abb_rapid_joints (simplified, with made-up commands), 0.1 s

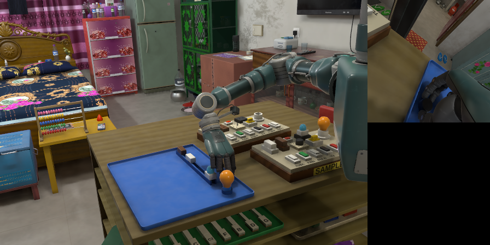R joints 82 61 -99 105 120 -75 -95, 398 -180 21, 1 0 -100, -64 77 0, 21, tips 16 29 125, 24 64 126, 6 65 126, -10 40 66, -21 39 60. Torso joints 597. Base. Camera 190 749 528, 32 -89 -33, -95 -32 -6
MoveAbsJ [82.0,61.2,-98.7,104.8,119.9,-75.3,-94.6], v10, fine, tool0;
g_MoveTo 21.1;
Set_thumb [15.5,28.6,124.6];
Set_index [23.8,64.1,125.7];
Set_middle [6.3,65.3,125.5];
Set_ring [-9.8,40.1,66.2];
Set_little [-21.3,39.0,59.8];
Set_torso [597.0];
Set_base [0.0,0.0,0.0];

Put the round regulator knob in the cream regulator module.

g_MoveTo 3.1;
Set_thumb [16.5,44.6,119.6];
Set_index [22.7,55.1,122.6];
Set_middle [6.3,57.3,122.5];
Set_ring [-9.8,40.1,63.2];
Set_little [-20.3,39.0,56.8];
Set_base [0.1,-0.1,0.0];
